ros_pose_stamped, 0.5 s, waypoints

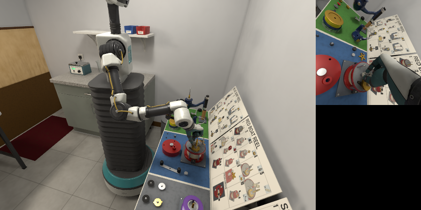R 494 -379 120, 16 -13 -98, 60 80 -1, 1, tips 15 35 124, 16 58 125, 6 44 72, -10 41 64, -21 40 58. Base. Camera 334 -1015 712, -6 86 -51, 100 8 2
pose: {position: {x: 0.4940, y: -0.3793, z: 0.1199}, orientation: {x: 0.317, y: 0.943, z: -0.037, w: 0.097}}
gripper: {position: 0.0006}
thumb: {thumb_x: 0.0151, thumb_y: 0.0355, thumb_z: 0.1244}
index: {index_x: 0.0158, index_y: 0.0585, index_z: 0.1255}
middle: {middle_x: 0.0065, middle_y: 0.0437, middle_z: 0.0721}
ring: {ring_x: -0.0097, ring_y: 0.0408, ring_z: 0.0643}
little: {little_x: -0.0214, little_y: 0.0398, little_z: 0.0579}
base: {forward: 0.0000, left: 0.0000, turn_left: 0.000}

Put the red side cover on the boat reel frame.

pose: {position: {x: 0.4941, y: -0.3794, z: 0.1200}, orientation: {x: 0.317, y: 0.943, z: -0.037, w: 0.097}}
gripper: {position: 0.0184}
thumb: {thumb_x: 0.0150, thumb_y: 0.0232, thumb_z: 0.1244}
index: {index_x: 0.0148, index_y: 0.0699, index_z: 0.1254}
middle: {middle_x: 0.0065, middle_y: 0.0437, middle_z: 0.0736}
ring: {ring_x: -0.0097, ring_y: 0.0398, ring_z: 0.0660}
little: {little_x: -0.0216, little_y: 0.0387, little_z: 0.0596}
base: {forward: 0.0001, left: 0.0001, turn_left: 0.000}
